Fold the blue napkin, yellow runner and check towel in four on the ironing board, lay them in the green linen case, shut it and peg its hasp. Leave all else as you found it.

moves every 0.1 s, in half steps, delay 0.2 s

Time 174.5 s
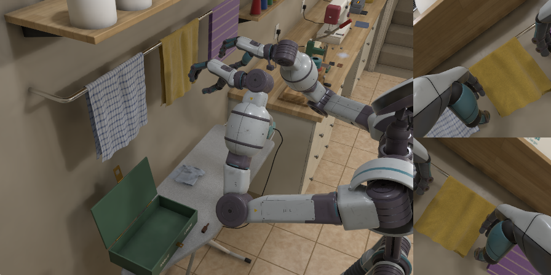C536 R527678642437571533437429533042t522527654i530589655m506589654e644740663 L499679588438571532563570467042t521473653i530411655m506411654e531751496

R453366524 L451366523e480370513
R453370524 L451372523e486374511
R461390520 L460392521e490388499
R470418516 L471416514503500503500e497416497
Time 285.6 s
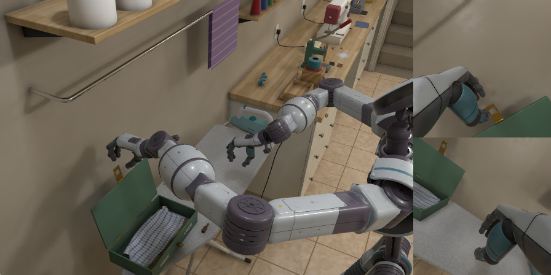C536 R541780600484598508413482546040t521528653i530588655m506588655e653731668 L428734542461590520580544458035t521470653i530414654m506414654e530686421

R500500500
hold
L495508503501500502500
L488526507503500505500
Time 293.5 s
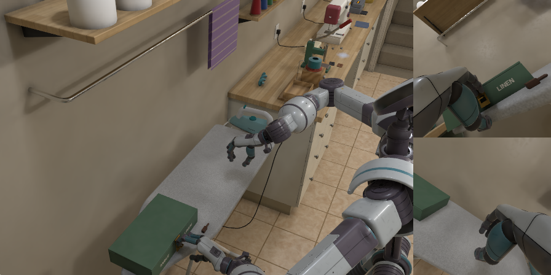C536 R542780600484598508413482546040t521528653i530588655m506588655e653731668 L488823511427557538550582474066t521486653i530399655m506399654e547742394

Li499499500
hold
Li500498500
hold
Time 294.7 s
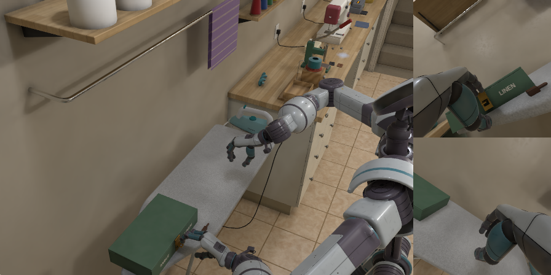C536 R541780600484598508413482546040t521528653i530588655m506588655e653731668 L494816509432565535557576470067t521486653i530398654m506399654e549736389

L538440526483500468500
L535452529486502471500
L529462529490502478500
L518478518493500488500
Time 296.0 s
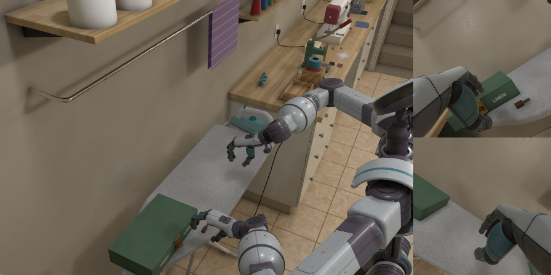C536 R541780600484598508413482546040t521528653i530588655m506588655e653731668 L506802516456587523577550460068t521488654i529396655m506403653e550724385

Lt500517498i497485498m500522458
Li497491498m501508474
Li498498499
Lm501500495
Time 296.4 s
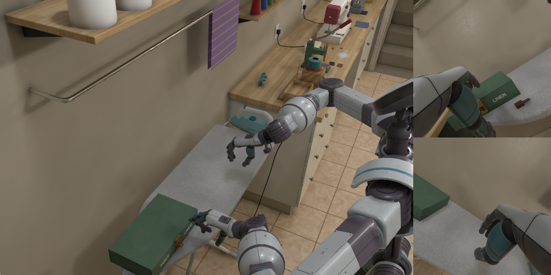C536 R542780600484598508413482546040t521528653i530588655m506588655e653731668 L506802515456587523577550460084t521512652i523371653m507445601e550724385

L499500502t500495501i499501500
L499498504499500498500t500491501i500505501
L498498508498500493500t500489501i500508502
L497496511497500491500t500489500i500510501
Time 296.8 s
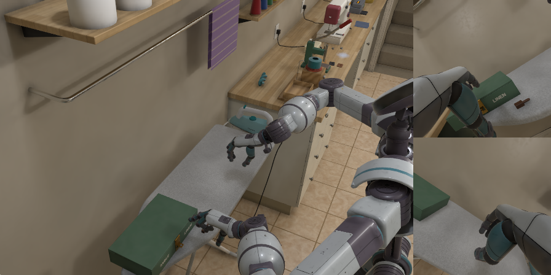C536 R542780600484598508413482546040t521528653i530588655m506588655e653731668 L506802516456587523577550460082t521510653i521371653m509445593e550724385

L494496513495500490500t500489500i500510501
L494496513495500490500t500489500i500510500
L496496513495500490500t500490500i500510500
L496494513495500490500t500489500i500510500e485486516
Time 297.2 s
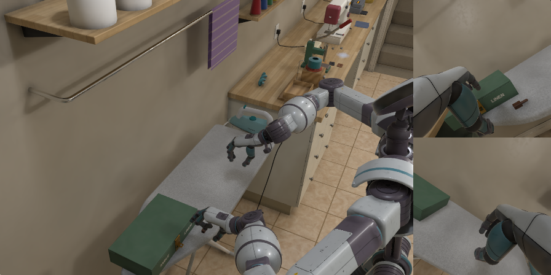C536 R542780600484598508413482546040t521528653i530588655m506588655e653731668 L505801518462590520580543459061t521496653i522384655m509445593e549723386

L496494513495500490500t500489500i500510500
L493494515495500490500t500490500i500511500
L495498515495500490500t500491500i500511500
L495498515495500490500t500492500i500511500
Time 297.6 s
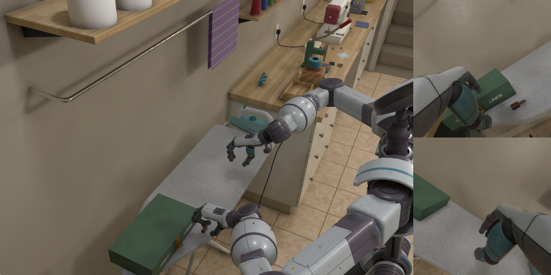C536 R541780600484598509413482546040t521528653i530588655m506588655e653731668 L504800521468593517583536457041t521482653i522397655m509445593e546721389

L498500514495500490500t500491500i501511500
L498500514495502490500t500491500i501511500
L498502514495502490500t500500499i500502500
L498504514495500490500t501492498i501510498m500501498
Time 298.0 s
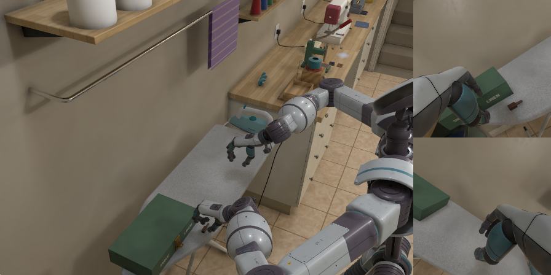C536 R541780600484598508413482546040t521528653i530588655m506588655e653731668 L504800524475596514585529456023t521472653i522412655m509445593e543720393

L499506516494500492500t500499500i500502500m500501500
L499508516496500493500t500498501i500502501
L499510516496500493500t500502501i500497501m500500501
L500512515496500493500t500492498i501509498m500499499
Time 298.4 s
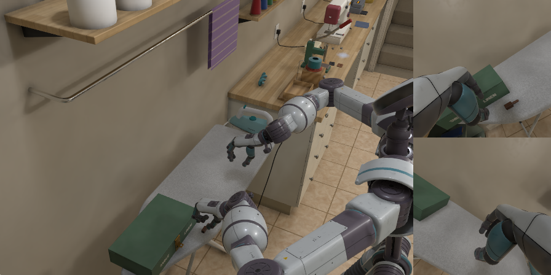C536 R541780600484598509413482546040t521528653i530588655m506588655e653731668 L504801527481598510586521454014t522467653i523418654m509446592e540719397

L501514517496500493500t500499500i500501500m500499500
L503516518497500491500t500497500i500503500e484494526
L501516517496500493500t500502501i500496501
L501514517496500493500i500498500
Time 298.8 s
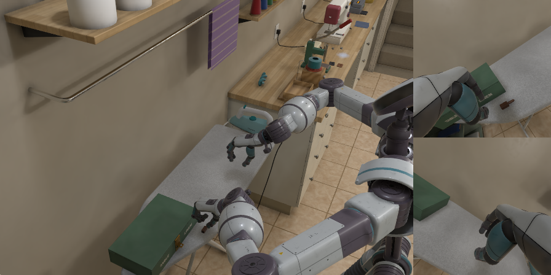C536 R542780600484598509413482546040t521528653i530588655m506588655e653731668 L504804530487599507587515454011t522464653i523421654m509445592e537719402

L504516516496500493500
L502512513496500493500t500501500
L502508509
L501504504
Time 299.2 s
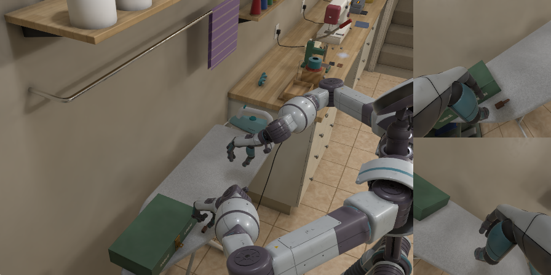C536 R542780600484598508413482546040t521528653i530588655m506588655e653731668 L505807533492600504588509453013t522465653i523418655m509445592e534718407

hold
hold
L500500500
L499502502
L500512508
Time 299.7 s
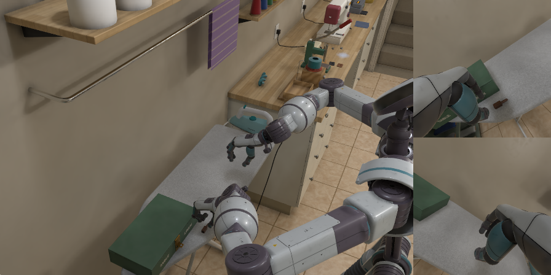C536 R542780600484598508413482546040t521528653i530588655m506588655e653731668 L505808534494600504588507453014t521466653i523418655m509445592e533719409

L502522515
L504534522501498502500
L503538524503498505500
L503540520e490520526
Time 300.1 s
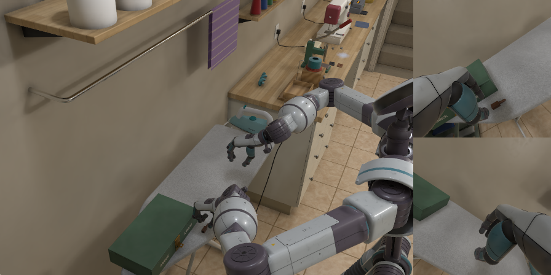C536 R542780600484598508413482546040t521528653i530588655m506588655e653731668 L505811536494600504588507454014t521466653i523418655m509445592e532720411

L500536513
L498532508
L499530504
L499524502
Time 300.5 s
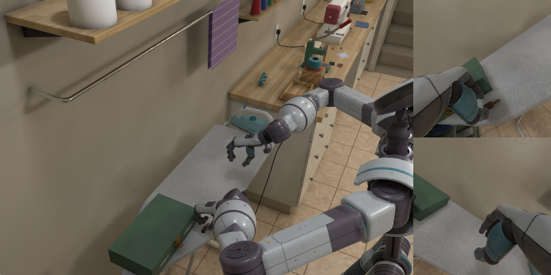C536 R541780600484598508413482546040t521528653i530588655m506588655e653731668 L506819540492600504588509454014t521466653i523418655m509445592e530724416

L498516499
L500508500499500502500
L500504500
hold
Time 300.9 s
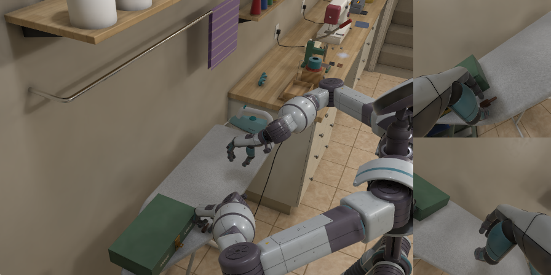C536 R541780600484598508413482546040t521528653i530588655m506588655e653731668 L505824540492600505588510454014t521466653i523418655m509445592e530727418

hold
hold
L500504500
L500506500
L500510500
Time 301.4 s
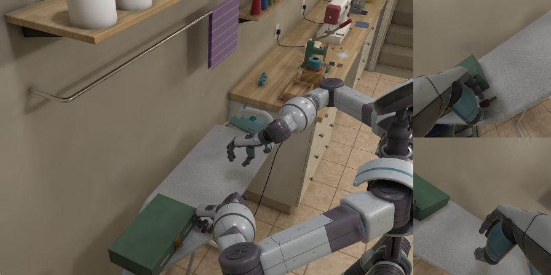C536 R541780600484598508413482546040t521528653i530588655m506588655e653731668 L505824540491599504588510454014t521466653i523418655m509445592e530728418

L500500500
hold
hold
hold
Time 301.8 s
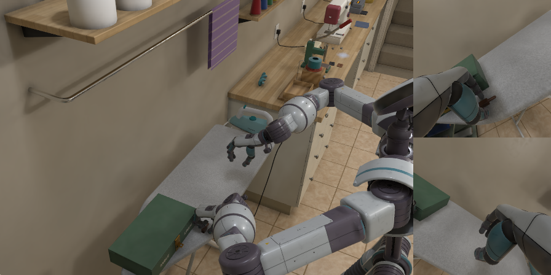C536 R542780600484598508413482546040t521528653i530588655m506588655e653731668 L506825540491600504588510454013t521465653i523418655m509445592e530728418

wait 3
Lt500499500i500501500
Lt500496500i500504500
hold
Lt500496500i500504500
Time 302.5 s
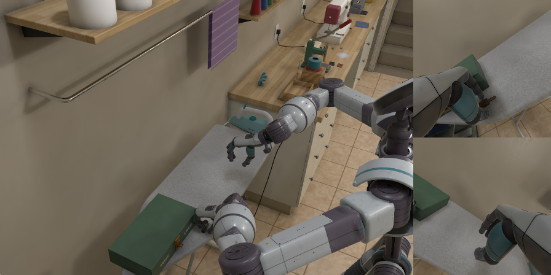C536 R542780600484598508413482546040t521528653i530588655m506588655e653731668 L505825540491599504588510454013t521465653i523419655m509445592e530728418

Lt500496500i501504500
Li501504500
Lt500497500i501504500
Lt500496500i500504500
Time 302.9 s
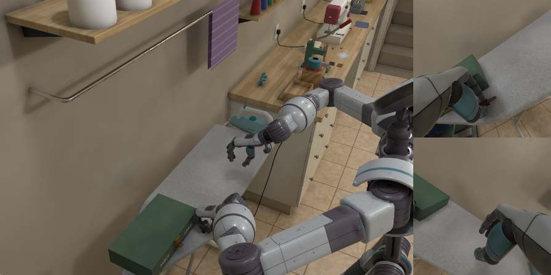C536 R541780600484598508413482546040t521528653i530588655m506588655e653731668 L505825540491599504588510454005t522460653i524424655m509445592e530728418

Lt499500500i499500500
Lt500495498i500505498m500501499
L498500499t501490497i502510497m500501496
Lt502487496i502513496
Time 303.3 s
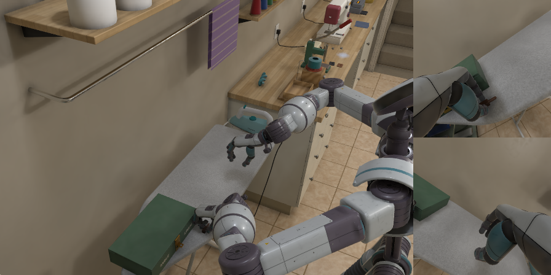C536 R542780600484598508413482546040t521528653i530588655m506588655e653731668 L505824540491599504588510454003t521459653i524426655m509445592e530728418

Lm500500496
Lt502487496i502512496m500500496
Lm500500496
Lm500500496
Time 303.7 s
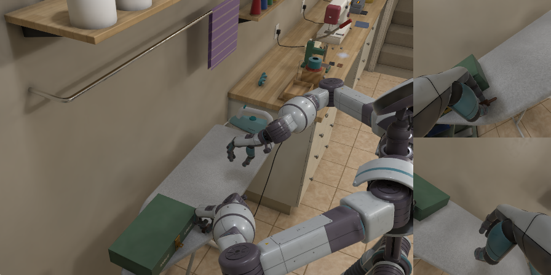C536 R541780600484598508413482546040t521528653i530588655m506588655e653731668 L505824540491599504588510454000t521458653i524428654m509446588e530728418

Lm500500496
L500498500
L502484499m500500496
L502468499
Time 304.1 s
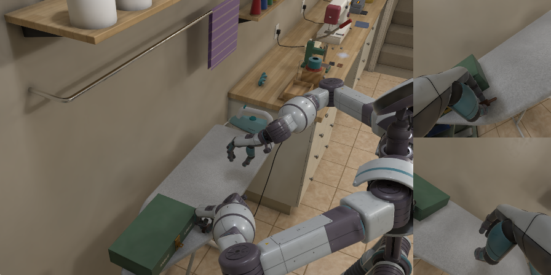C536 R541780600484598508413482546040t521528653i530588655m506588655e653731668 L505824540491599504588510454000t521457653i524428655m509446583e530728418

L505456497499502502500
L506454493498504506500m500498499
L504460487495512517500e505480483
L500468479491520531500
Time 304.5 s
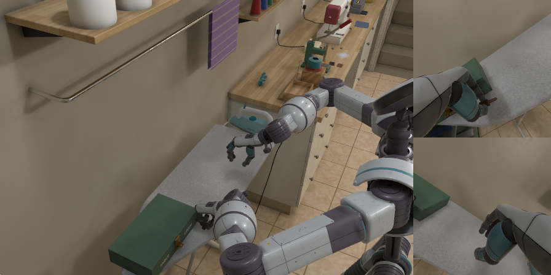C536 R541780600484598508413482546040t521528653i530588655m506588655e653731668 L506818540490599504588511453000t521457652i524428655m509446579e531726416

L501476475487526538500
L502480473486528540500
L500482471485528542500
L500484471485530542500
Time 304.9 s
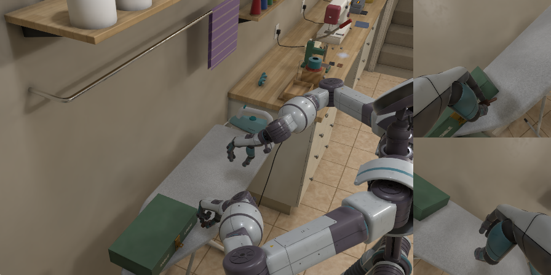C536 R542780600484598508413482546040t521528653i530588655m506588655e653731668 L505811535469595500576525440001t521457652i524428655m509444579e532723411

L500484471487530542500e522496463
L499484468487528542500
L499484468487528542500
L497488470485530542500
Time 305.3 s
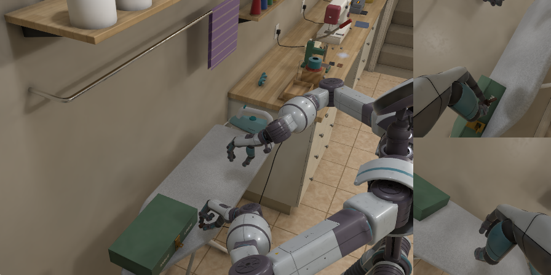C536 R541780600484598508413482546040t521528653i530588655m506588655e653731668 L504806529442581501552538423001t521457652i524428655m509444579e536723404

L493490469485530542500
L488494469487528542500
L482500470487528542500
L478504470487530542500e526500468
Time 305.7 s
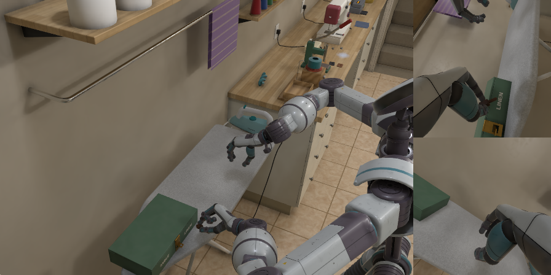C536 R542780600484598508413482546040t521528653i530588655m506588655e653731668 L502802523421561508522541411001t521457652i524428655m509444579e542723395

L473506471487530542500e523496471
L473510471487530542500e520498477
L471510471485528542500
L471510471485528542500
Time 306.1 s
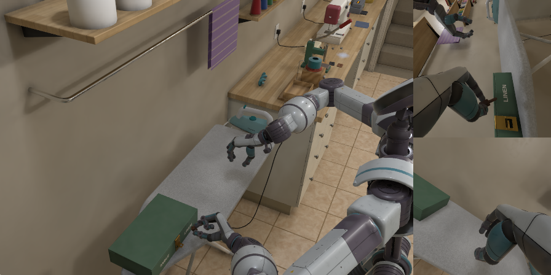C536 R542780600484598508413482546040t521528653i530588655m506588655e653731668 L497802518409536522491535407001t521457652i524428655m509444579e548723388

L469506472487528542500e518510480
L469510472486528540500
L471516479489524530500
L471514491494516521500
